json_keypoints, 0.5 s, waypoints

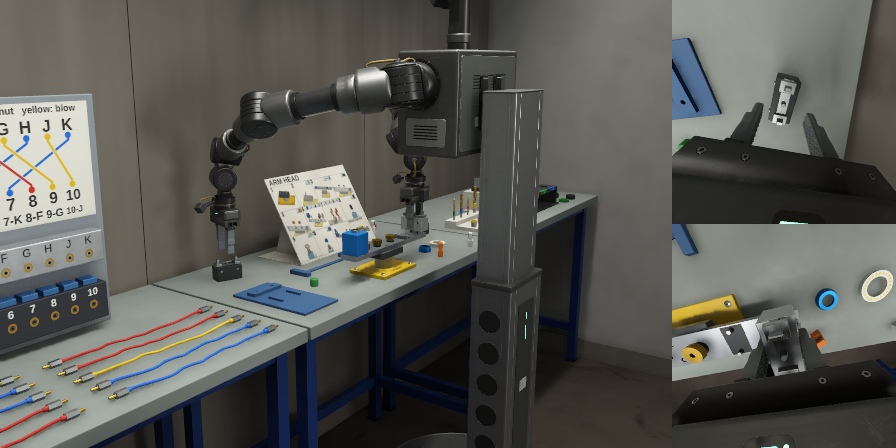R 283 -169 119, 0 0 -100, -1 -100 0, 40. L 615 355 96, 0 1 -100, 94 -35 0, 57. Base. Camera -867 1745 613, 59 -77 -22, -79 -61 -1
{"right": {"points": [282.8, -169.6, 239.4, 283.0, -139.3, 119.5, 282.6, -199.1, 119.3]}, "left": {"points": [615.3, 354.4, 215.9, 651.4, 341.8, 95.9, 579.4, 368.3, 96.0]}, "base": [0.0, 0.0, 0.000]}

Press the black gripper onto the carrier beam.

{"right": {"points": [283.0, -169.6, 235.6, 283.4, -144.3, 115.7, 283.0, -194.1, 115.6]}, "left": {"points": [615.2, 354.6, 215.9, 651.3, 342.0, 95.9, 579.3, 368.5, 96.0]}}
